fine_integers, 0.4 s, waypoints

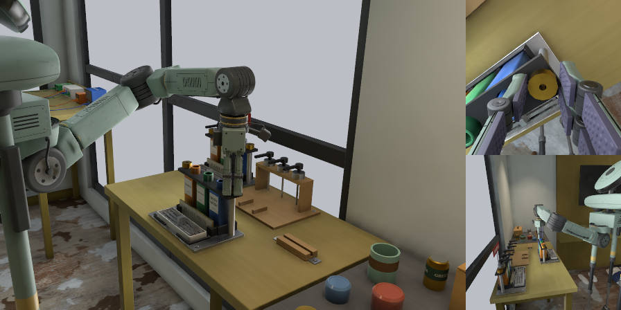R 520 -365 137, 0 0 -100, -77 -63 0, 30. Camera -271 -987 545, 75 59 -32, 62 -78 2
51988,-36502,13650,-28378,13434,-15,3044

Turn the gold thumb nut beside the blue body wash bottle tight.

52000,-36524,13685,-31387,-624,-6,2990
